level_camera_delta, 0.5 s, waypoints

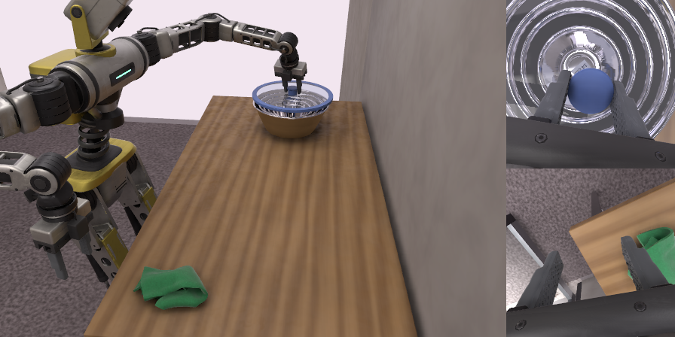R -366 610 645, 0 100 0, 33 0 94, 64. L 149 595 1559, 15 93 34, 91 0 -42, 42. Base. Camera 767, 0 52 85, 100 0 0

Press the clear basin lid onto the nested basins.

R500500500500500500500 L497505515500495500490 B500500500
